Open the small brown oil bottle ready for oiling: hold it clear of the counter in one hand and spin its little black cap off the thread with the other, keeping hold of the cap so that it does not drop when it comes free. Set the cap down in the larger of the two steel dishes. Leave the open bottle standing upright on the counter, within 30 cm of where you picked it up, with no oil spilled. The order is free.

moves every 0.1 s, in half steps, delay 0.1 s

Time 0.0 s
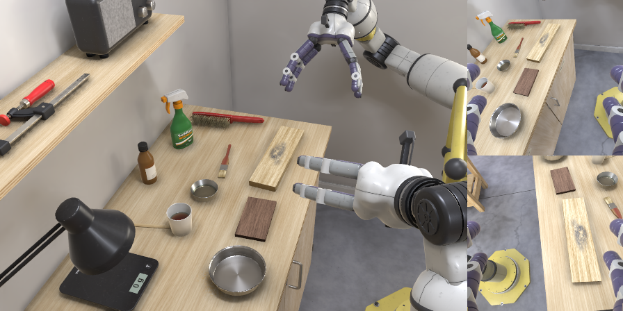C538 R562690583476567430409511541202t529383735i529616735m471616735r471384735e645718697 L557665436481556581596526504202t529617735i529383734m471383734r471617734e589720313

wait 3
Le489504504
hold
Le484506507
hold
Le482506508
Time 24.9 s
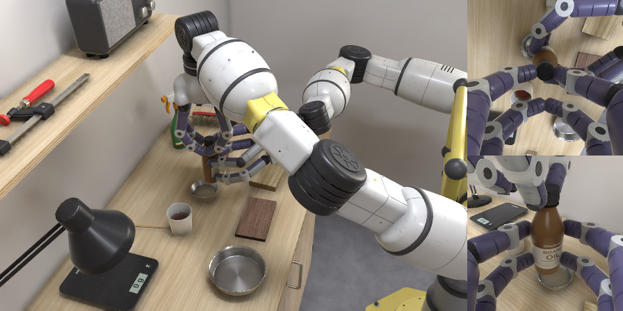C538 R475717521408524470469501595041t530470732i529537734m471536734r471470733e604708652 L473694514500600499600500491021t528524733i529477733m471491728r471509728e539651426

hold
Ri500446473
Le506492499
L502498498500484500500
L506496499500470500500
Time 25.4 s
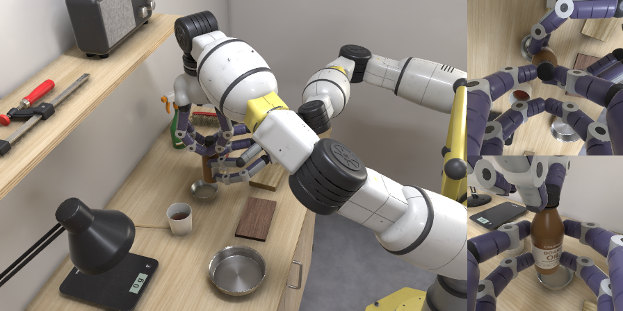C538 R475717521408525470469501595041t530469732i529537734m471535734r471470733e604707652 L473694514500600499600500494021t528524733i529477733m471491728r471509728e540649426

L508496500502464498500
L508498502502466498500i499547475
L503496503500478500500
hold
L499496504
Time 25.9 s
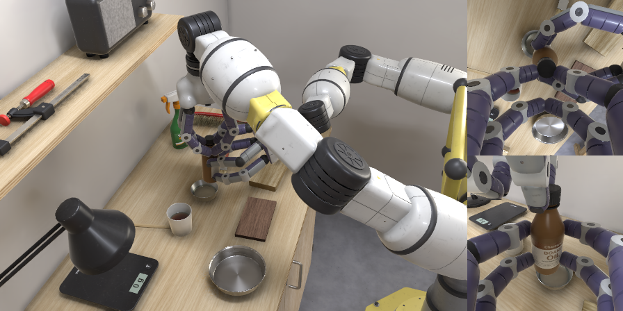C538 R475717522408525470470502595041t530470732i529537734m471535733r471470733e604708652 L474694514500600499599500515019t528524733i529479733m471491728r471509728e541648425

L500498502502498498500
Lt501473488i499536483m500525487r500475487
Lt500491496i500513495m500509496r500491496
L500496502t500501500i500499500m500499500r500501500
Lt501503500i500497500m500497500r500503500
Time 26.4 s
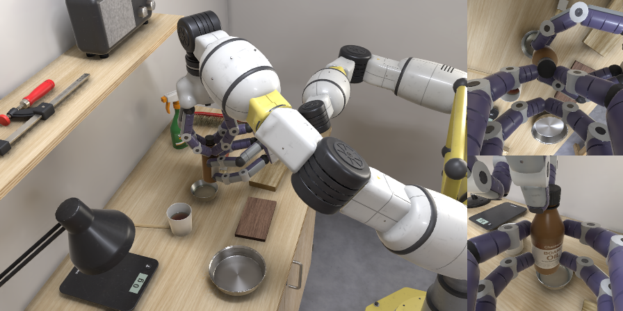C538 R475717522408525470470502595041t530470732i529537734m471535733r471470733e604708652 L474694514500600499599500515022t527526734i529478733m471489729r471510729e540649425

Lt501504500i500495500m500496500r500504500
Lt501508500i500489500m500485503r500515503
Lt501509500i500490501m500483505r500517505
Lt502508500i500493501m500484504r500516504
Lt501500501m500490503r500510503
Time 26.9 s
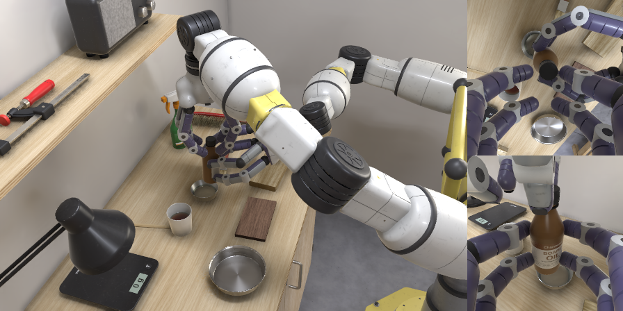C538 R475717521407524471470501596041t530469732i529536734m471535733r471470733e604708651 L474693514500600500599500516044t529537734i529467734m471472733r471528733e541649425

hold
L500500500500502500500t500496500m500497501r500503501
L496500499500520500500
L490500500500540500500
L486500499500550500500r500501500
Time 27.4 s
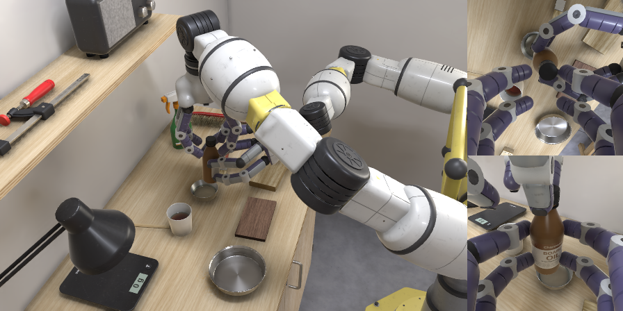C538 R475717521407524471471501596041t530469732i529536734m471535733r471470733e604708651 L473693514500600500600500502041t530534734i529467734m471467734r471533734e540650426

L487502501500552500500
L487502503500550500500m500499500
L487500505500550500500e499504516
L489500506500550502500
L491500504500546502500
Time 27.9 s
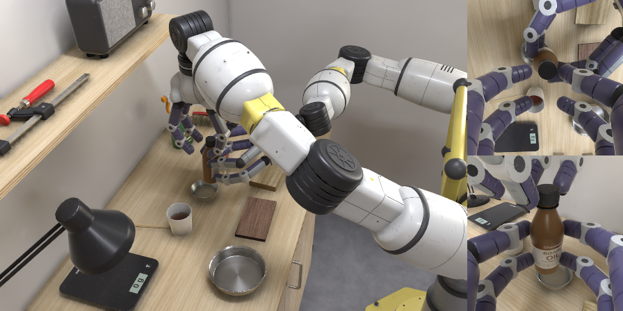C538 R475717521407524471471501596041t530469732i529536734m471535733r471470733e604708651 L470693515501600500589499454041t530534734i529467734m471466734r471534734e538652429

L493500503500528502500
hold
hold
hold
L503500503497496503500
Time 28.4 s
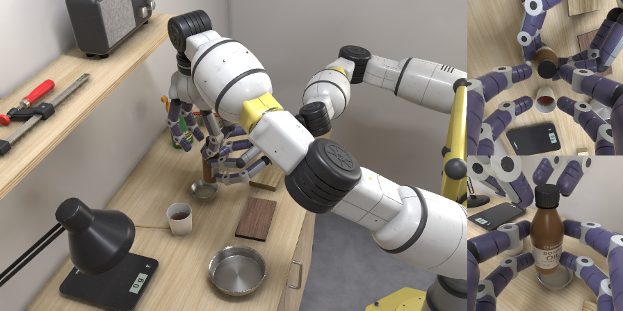C538 R475717521407524471471501596041t530469732i529536734m471535733r471470733e604708651 L469693515500600500583500444041t530534734i529467734m471466734r471534734e538653430

L507500504494494507500
Rt499530488i501446473m501451477r501544481 L511500504494494511500
L511500505495494511500
L506500501
hold
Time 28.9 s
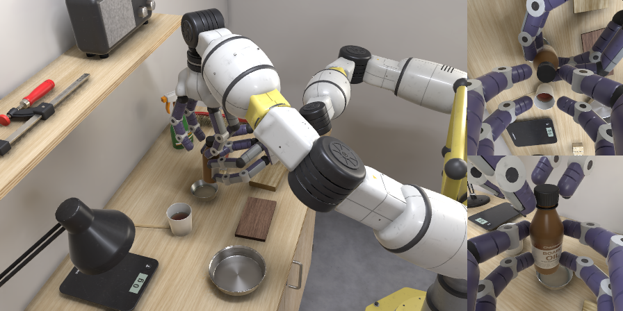C538 R475717521407524471470501596041t529469733i529536733m471535733r471469733e604708651 L471694516492600496585504448041t530534734i529467734m471466734r471534734e539650428

hold
hold
hold
hold
hold
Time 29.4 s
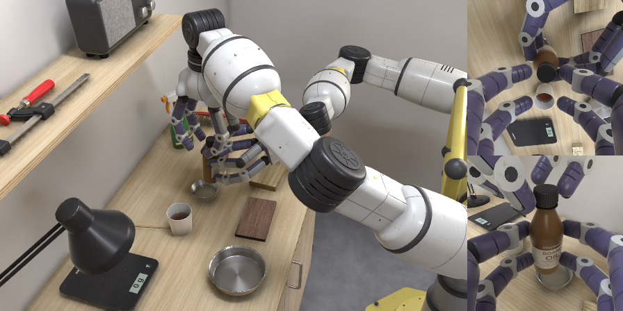C538 R475717521407524471471501596041t529469733i529535733m471535733r471469733e604708651 L471694516493600496585504448041t530534734i529467734m471466734r471534734e539650428

hold
hold
L502500498
hold
hold
L500498500
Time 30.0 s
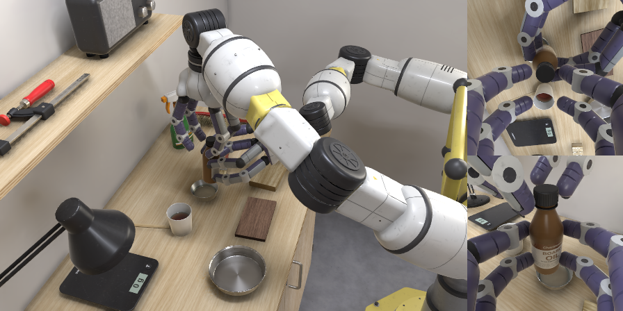C538 R475717521407524471471501596041t529469733i529535733m471535733r471469733e604708651 L471693516493600496585504448041t530534734i529467734m471466734r471534734e539650427

hold
hold
hold
hold
L500500498
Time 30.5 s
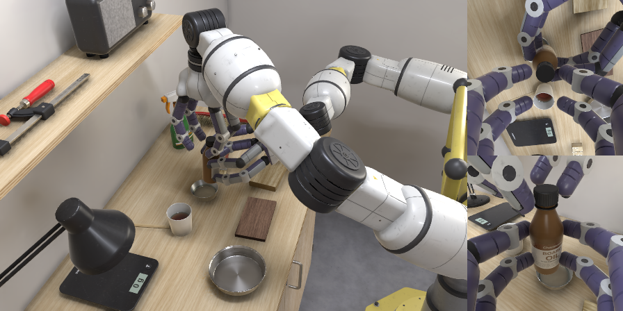C538 R475717521407524471471501596041t529469733i529535733m471535733r471469733e604708651 L471693516493600496585504448041t530534734i529467734m471466734r471534734e539650428

hold
hold
hold
Lt500495500i500505500m500505500r500495500
Lt500489500i500511500m500511500r500489500
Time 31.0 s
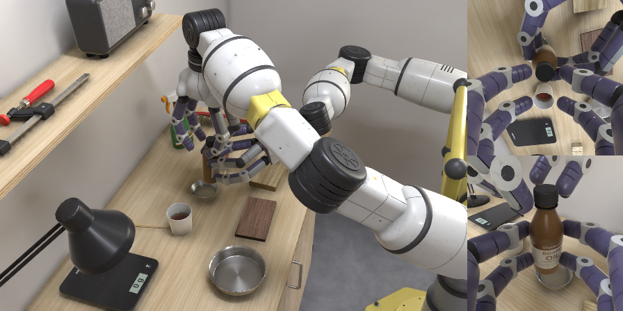C538 R475717521407524471471501596041t529469733i529535733m471535733r471469733e604708651 L471693515493600496585504448041t530533734i529467734m471466734r471533734e539650427

Lt500489500i500512500m500511500r500489500
Lt500489500i500512500m500511500r500489500
Lt500496498i500508497m500507497r500494497
Lt500483492i500528487m500523489r500477489
Lt500470484i500545475m500538478r500462478
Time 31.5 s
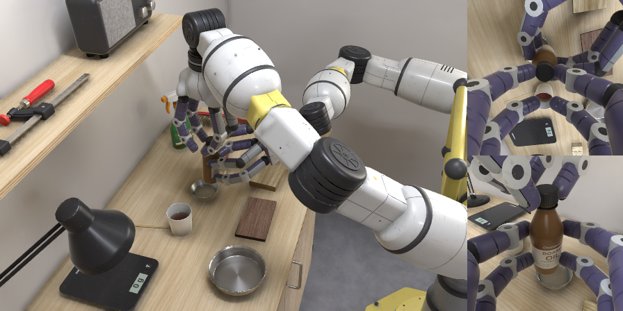C538 R475717521407524471470501596041t529469733i529535733m471535733r471469733e604708651 L471693515493600496585504448024t530525734i529475735m471484731r471516731e539650427

Lt500467483i500547474m500536479r500463479
Lt500463482i500550473m500534481r500466481
Lt500464483m500533482
Lr500467482
L500498500500496500500
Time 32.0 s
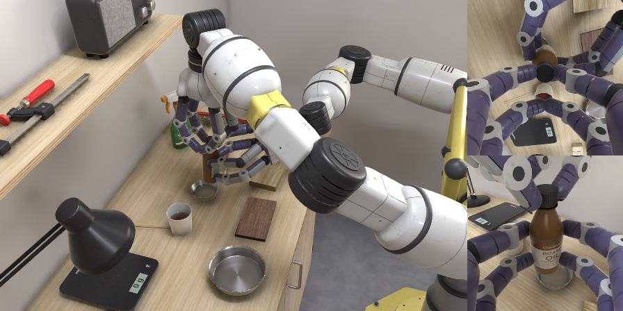C538 R475717521407524471470501595041t529469733i529535733m471535733r471469733e604708651 L471694515493600496585504447021t530523734i529476734m471491728r471509728e539650427

L502498498500486500500
L505498497502474500500
L507500495503466503500
L509500496503462503500
L509498498504462501500
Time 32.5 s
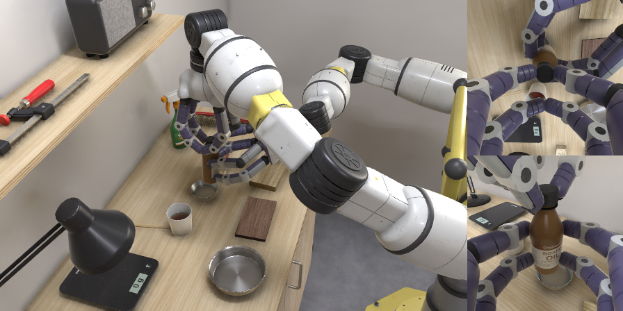C538 R475717521408525470469500595041t529469733i529535733m471535733r471469733e604708652 L473694515492600496595506468022t528523734i529476734m471491728r471509728e540649425

L509498498504460501500e508488493
L507500497502462500500e511486494
L509498498502466500500
L504498499502478500500
hold
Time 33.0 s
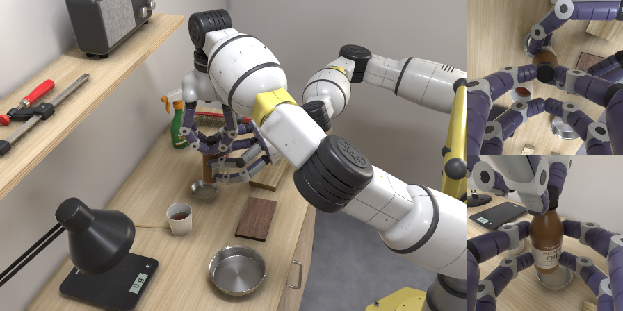C538 R475717521408525470469500595041t529469733i529535733m471534733r471469733e604707652 L475694514493600495600507495021t528523734i529476734m471491728r471509728e541647424

hold
hold
L502498500502482500500
L506500499502468500500
L508498500504464501500i499550473
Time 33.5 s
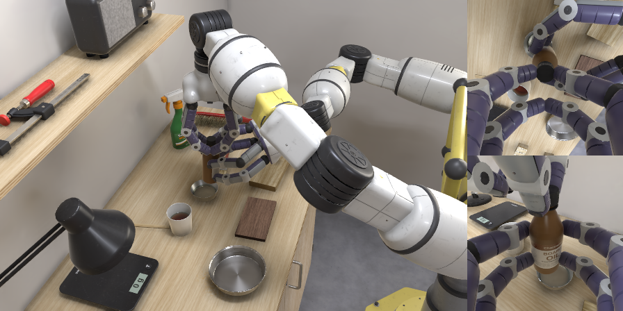C538 R475717521408525470469500595040t529469733i529535733m471534733r471469733e604707652 L475694514493600495600507506021t527523734i529476734m471491728r471509728e542647424

L508498502504466501500i498550473
L504498501502476500500i498550473
L502498502i498549474
Li498549474
Li498549474
